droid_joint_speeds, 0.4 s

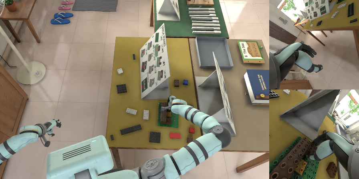R joints 58 97 -76 106 62 -38 83, 500 -462 823, 3 10 -99, 95 -33 -1, 33, tips 12 17 104, 18 62 106, 4 63 105. L joints 52 80 -41 132 86 -69 52, 447 201 918, 0 0 -100, -82 57 0, 39, tips 12 -13 104, 18 -65 105, 3 -65 105. Torso joints 195. Base. Camera -41 -119 2014, 50 -11 -86, -22 -98 0

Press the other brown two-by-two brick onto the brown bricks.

[0.08, 0.18, 0.04, 0.14, 0.24, -0.07, -0.13, 0.47, 0.000, -0.007, 0.000, 0.000, 0.008, 0.000, 0.000, 0.005, 0.000, 0.00, 0.00, 0.00, 0.00, 0.00, 0.00, 0.00, 0.51, 0.000, 0.000, 0.000, 0.000, 0.000, 0.000, 0.000, 0.000, 0.000, 0.000, 0.000, 0.000, 0.000]
